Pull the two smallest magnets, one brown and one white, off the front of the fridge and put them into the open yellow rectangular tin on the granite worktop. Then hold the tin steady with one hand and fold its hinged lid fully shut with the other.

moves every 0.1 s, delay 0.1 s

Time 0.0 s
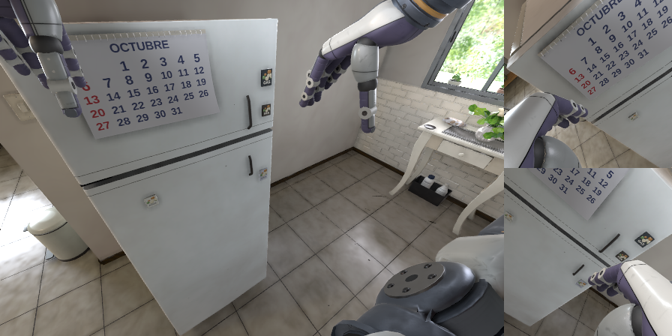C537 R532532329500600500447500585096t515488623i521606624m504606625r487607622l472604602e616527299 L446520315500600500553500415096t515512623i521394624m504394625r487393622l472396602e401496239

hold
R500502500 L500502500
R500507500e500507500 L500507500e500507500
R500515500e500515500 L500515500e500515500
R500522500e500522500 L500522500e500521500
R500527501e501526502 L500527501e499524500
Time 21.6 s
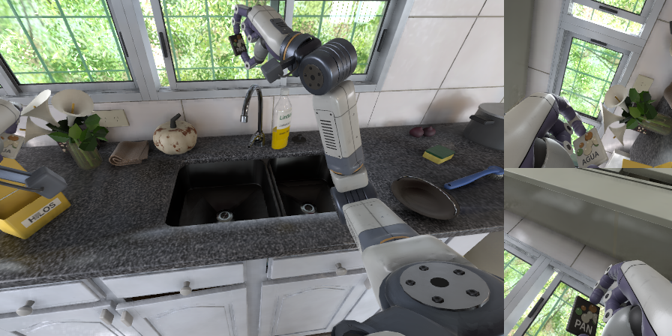C537 R493516385441541570472409530022t515520607i517571608m506545563r490543556l478542551e563594338 L401543323437566541498551414022t517479607i517429608m506455563r490457556l478458551e370535227

B506514453
B505512458
B503511464
B502509468
B503507473
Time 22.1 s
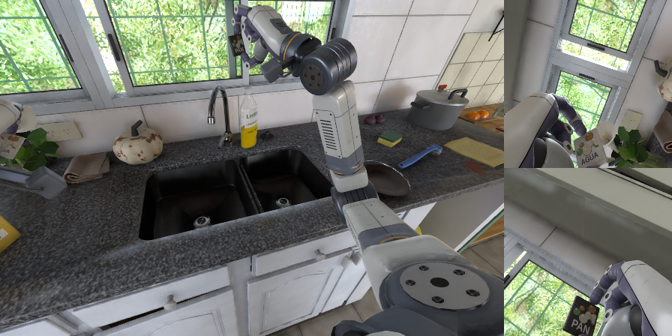C537 R493516385441541570472409530022t515520608i517570607m506545563r490543556l478542551e563594338 L401544323437566541498551414022t515479607i517429608m506455563r490457556l478458551e370535226

B502506479
B500504484
B500502489
B501501495
hold
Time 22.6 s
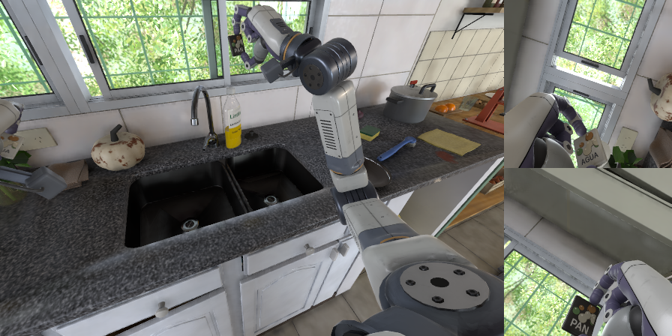C537 R493516385441541570472409530022t515520608i517570607m506545563r490543556l478542551e563594338 L401543323437566541498551414022t515479607i517429608m506455563r490457556l478458551e370535227

hold
hold
hold
hold
Rt501508496
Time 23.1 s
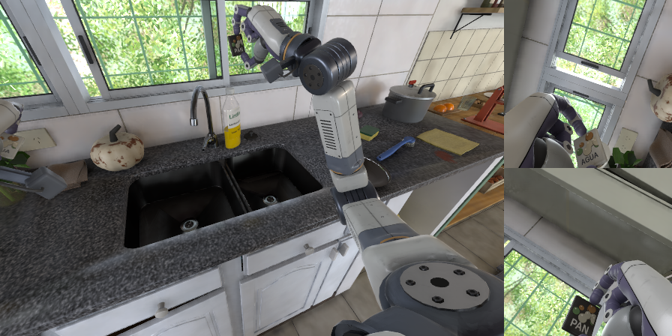C537 R493516385441541570472409530022t515520608i517570607m506545563r490543556l478542551e563594338 L401543323437566541498551414022t515479607i517429608m506455563r490457556l478458551e370535227

hold
Lt502491497i501510496
hold
hold
L500500500
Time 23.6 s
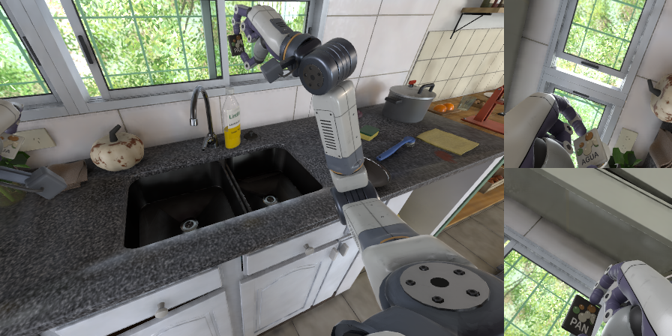C537 R493516385441541570472409530022t516520608i517570607m506545563r490543556l478542551e563594338 L401543323437566541498551414022t516479607i517429608m506455563r490457556l478458551e370535227

R496502498499499499500 L497502499499501499500
R492505494497498498500 L492504498499502498500
R484510487494497497500 L484508495498504496500
R477514481491496496500 L476513493496506495500
R469517475489495495500 L467519491495507493500
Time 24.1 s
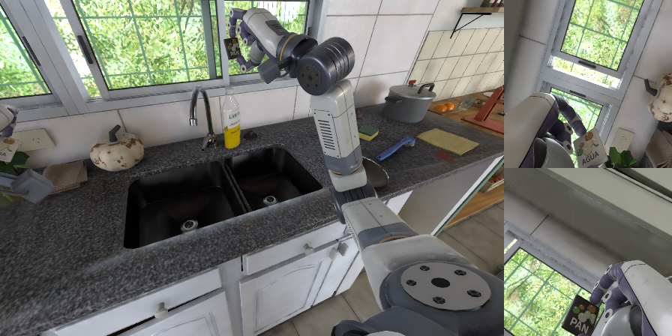C537 R490519383441545567469411533022t516520607i517570607m506545563r490543556l478542551e561593339 L398545322440569542497550413022t516479607i517429608m506455563r490457556l478458551e368537222

R464520471487493494500 L461522490494507491500
R461521469485492493500 L457524489493507491500
R461520468484493493500 L457524489493507491500e497514462
R462519467484493494500 L456524489494506491500e499511466
R462519466483493495500 L456525490494505491500e500510473
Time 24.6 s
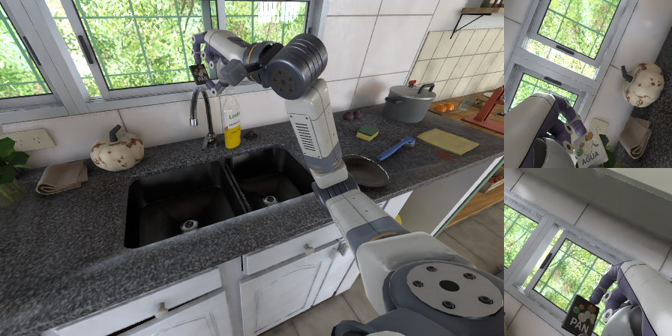C537 R472529368440565547456424548022t516520607i517570607m506545563r490543556l478542551e550590342 L380557318456581539492540409022t516479607i517429608m506455563r490457556l478458551e364546203

R462519466483493495500 L456526490493504491500e501507482
R462519466484493495500 L456525490493504491500
R462520466484493495500 L456525491494504491500
R463519466484493495500 L457525491494504491500
R463519465484493496500 L457526490494503491500
